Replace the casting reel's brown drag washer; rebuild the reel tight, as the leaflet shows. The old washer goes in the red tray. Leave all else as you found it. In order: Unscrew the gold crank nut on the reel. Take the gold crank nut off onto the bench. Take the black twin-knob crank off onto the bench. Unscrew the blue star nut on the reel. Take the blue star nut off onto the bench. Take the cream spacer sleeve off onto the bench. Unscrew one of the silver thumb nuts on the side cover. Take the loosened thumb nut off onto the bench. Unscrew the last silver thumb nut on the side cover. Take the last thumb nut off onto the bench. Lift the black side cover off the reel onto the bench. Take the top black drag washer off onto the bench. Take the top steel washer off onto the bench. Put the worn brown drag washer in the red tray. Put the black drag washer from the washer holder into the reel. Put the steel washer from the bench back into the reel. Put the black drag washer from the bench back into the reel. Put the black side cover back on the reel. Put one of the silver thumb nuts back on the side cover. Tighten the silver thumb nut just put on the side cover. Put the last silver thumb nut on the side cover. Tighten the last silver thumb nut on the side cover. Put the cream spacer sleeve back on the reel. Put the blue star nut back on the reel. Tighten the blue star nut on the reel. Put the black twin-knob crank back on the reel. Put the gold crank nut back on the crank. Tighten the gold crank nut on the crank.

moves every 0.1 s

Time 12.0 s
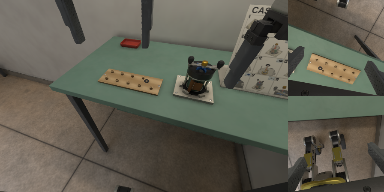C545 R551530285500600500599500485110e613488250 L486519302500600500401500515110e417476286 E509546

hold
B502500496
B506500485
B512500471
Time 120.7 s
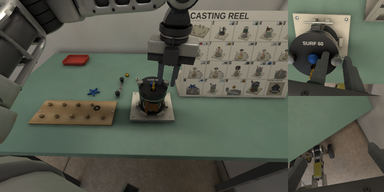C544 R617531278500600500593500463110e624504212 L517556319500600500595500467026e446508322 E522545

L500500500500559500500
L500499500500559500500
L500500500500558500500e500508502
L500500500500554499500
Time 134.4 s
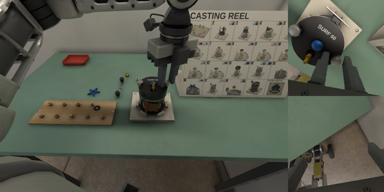C544 R617531278500600500593500463110e624504212 L517555319500600500590500543016e445505321 E522545

hold
hold
hold
L500500500500488500500
L500500500500465500500e499491497
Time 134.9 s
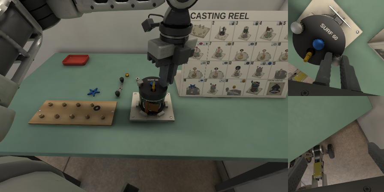C544 R617531278500600500593500463110e624504212 L517555319500600500583500555016e445505321 E522545

L500500500500449500500
L500500500500445500500
L500500500500444500500
L500500500500444500500e500489496
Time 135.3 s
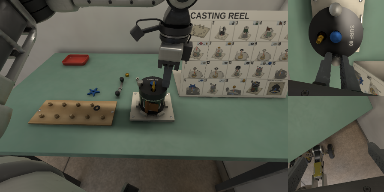C544 R617531278500600500593500463110e624504212 L517555319500600500515500599016e445501320 E522545

L500500500500444500500
L500500500500444500500
L500500500500444500500e501488495
L500500500500444500500
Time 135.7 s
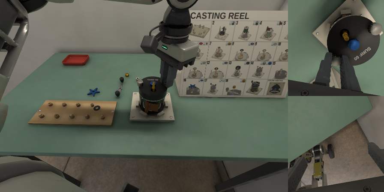C544 R617531278500600500593500463110e624504212 L517555319500600500436500577016e445496318 E522545

L500500500500443500500
L500500500500443500500e502489495
L500500500500444500500
L500500500500444500500e502487493
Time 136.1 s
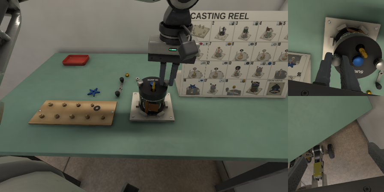C544 R617531278500600500593500463110e624504212 L517555319500600500401500513016e446492316 E522545

L500500500500444500500
L500500500500444500500e503487492
L500500500500444500500
L500500500500444500500e504486491
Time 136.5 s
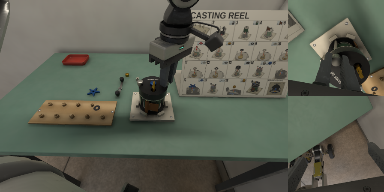C544 R617531278500600500593500463110e624504212 L517555319500600500432500426016e447486313 E522545

L500500500500457500500
L500500500500479500500
L500498500
L500496500
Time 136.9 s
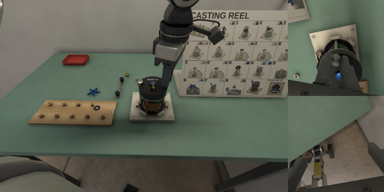C544 R617531278500600500593500463110e624504212 L517554319500600500457500410016e448483311 E522545

L500495500
hold
hold
hold
L493494503500501500500
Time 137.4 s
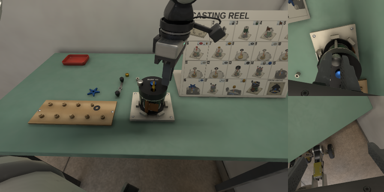C544 R617531278500600500593500463110e624504212 L517553319500600500456500410016e448483311 E522545

L485489508500505500500
L475489515500520500500
L466493521500536500500e466511503
L458497524500546500500e461516502
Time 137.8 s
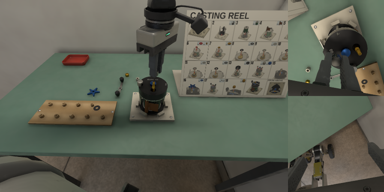C544 R616531278500600500593500463110e624504212 L507549325500600500432500427016e437485311 E522545

L454500526500550500500e460521501
L454504527500552501500e462523499
L454507527500552501500e466523498
L455510526500552501500e468523496
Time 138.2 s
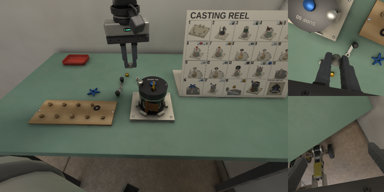C544 R617531278500600500593500463110e624504212 L489550336500600500401500485016e419495311 E522545

L455513526500552500500e471522494
L456517526500552500500e474522493
L458521525500552501500e478520493
L462527523501553501500e482519494
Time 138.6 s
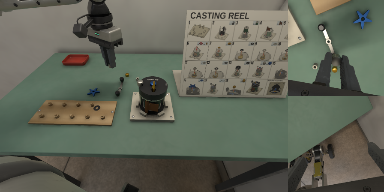C544 R617531278500600500593500463110e624504212 L467558348500600499425501566016e408505308 E522545

L466534520501552500500e485519495
L473539516500550500500
L481541511500547500500
L490535506501536500500
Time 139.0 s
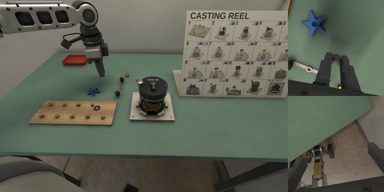C544 R617531278500600500593500463110e624504211 L455575355500600499490501600016e403513307 E522545

L496527502501523500500
L499517500500511500500
L500510500500504500500
hold
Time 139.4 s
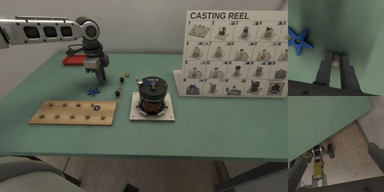C544 R617531278500600500593500463110e624504211 L454583356500600500512500599016e402517307 E522545

L500501500500500500510
hold
hold
hold
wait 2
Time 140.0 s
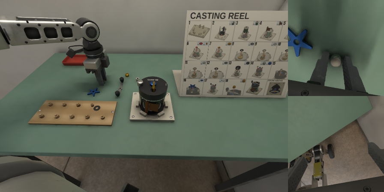C544 R617531278500600500593500463110e624504212 L454583356500600500512500599026e403517307 E522545

L501489500
L502478499500502500500
L506473495500513500500e500489498
L511472490500527500500
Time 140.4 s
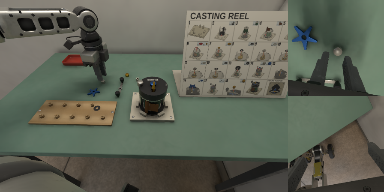C544 R616531278500600500593500463110e624504212 L456574354500600500526500597026e402514306 E522545

L518471485500540500500
L523472481500548500500
L526475479500552500500e508489503
L527477477500552500500e510488504
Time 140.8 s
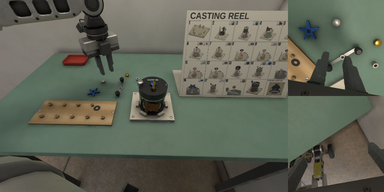C544 R617531278500600500593500463110e624504212 L466562346500600500584500555026e405510307 E522545

L528479476500552500500e511489505
L529482476500552500500e514490507
L530484475499552500500e516491508
L531484475499552500500e519491509
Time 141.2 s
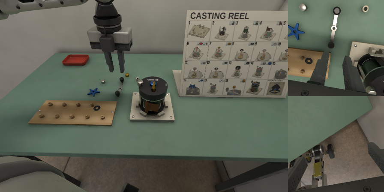C544 R616531278500600500593500463110e624504212 L479554335500600500598500479026e410505310 E522545

L531486474500552500500e520491509
L531488474500552500500e522492509
L530491475500550500500e523493509
L528494477499546500500e522494508
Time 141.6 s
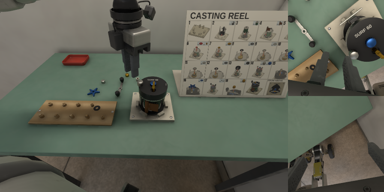C544 R617531278500600500593500463110e624504212 L492550324499600501555501417026e420502314 E522545

L521499482499535499500
L513503489499523499500
L506503496500512500500
L502501499
